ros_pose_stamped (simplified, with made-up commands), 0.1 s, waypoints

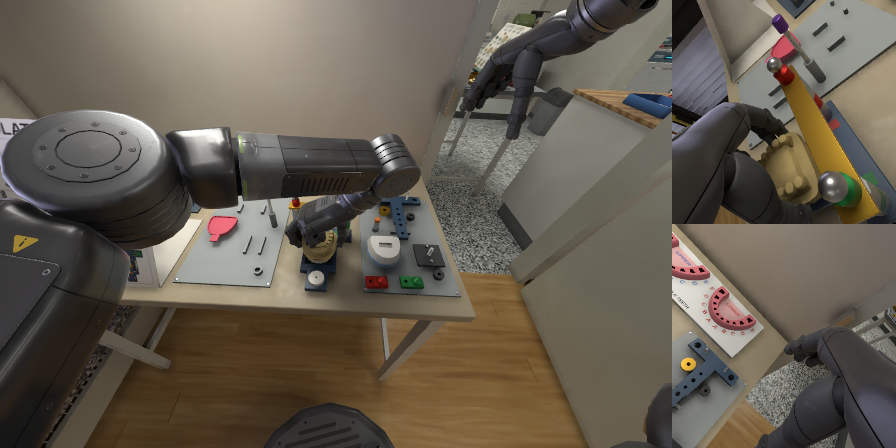R 507 -358 1107, 0 0 -100, 100 0 0, 96, tips 15 -12 123, 21 106 124, 4 106 125, -13 107 122, -28 104 102. L 473 -59 877, -1 2 -100, -24 -97 -1, 69, tips 15 -5 124, 23 -89 125, 6 -89 125, -10 -42 56, -22 -42 51. Base. Camera 172 -21 1248, 67 -16 -72, -20 -98 3
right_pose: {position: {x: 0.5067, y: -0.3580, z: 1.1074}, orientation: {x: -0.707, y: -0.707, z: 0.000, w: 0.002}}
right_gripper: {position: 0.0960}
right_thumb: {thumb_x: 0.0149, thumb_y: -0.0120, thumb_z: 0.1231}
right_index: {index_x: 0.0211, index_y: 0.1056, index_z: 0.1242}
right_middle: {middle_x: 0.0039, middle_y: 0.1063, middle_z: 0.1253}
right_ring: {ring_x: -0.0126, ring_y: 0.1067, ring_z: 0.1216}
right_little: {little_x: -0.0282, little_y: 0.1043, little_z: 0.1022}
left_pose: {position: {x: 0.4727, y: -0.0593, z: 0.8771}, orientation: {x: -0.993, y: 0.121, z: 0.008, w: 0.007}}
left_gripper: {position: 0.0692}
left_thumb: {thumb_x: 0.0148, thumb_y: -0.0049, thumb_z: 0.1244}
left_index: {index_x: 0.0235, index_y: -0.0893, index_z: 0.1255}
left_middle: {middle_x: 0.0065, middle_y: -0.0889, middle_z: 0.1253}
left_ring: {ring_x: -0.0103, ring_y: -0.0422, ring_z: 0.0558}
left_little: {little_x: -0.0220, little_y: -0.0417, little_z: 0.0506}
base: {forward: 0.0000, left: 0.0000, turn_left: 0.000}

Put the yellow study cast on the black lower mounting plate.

right_pose: {position: {x: 0.5071, y: -0.3579, z: 1.1068}, orientation: {x: -0.707, y: -0.707, z: 0.000, w: 0.001}}
left_pose: {position: {x: 0.4727, y: -0.0593, z: 0.8711}, orientation: {x: -0.993, y: 0.121, z: 0.008, w: 0.007}}
left_gripper: {position: 0.0514}
left_thumb: {thumb_x: 0.0152, thumb_y: -0.0114, thumb_z: 0.1244}
left_index: {index_x: 0.0235, index_y: -0.0853, index_z: 0.1255}
left_middle: {middle_x: 0.0065, middle_y: -0.0855, middle_z: 0.1248}
left_ring: {ring_x: -0.0096, ring_y: -0.0417, ring_z: 0.0562}
left_little: {little_x: -0.0213, little_y: -0.0409, little_z: 0.0510}
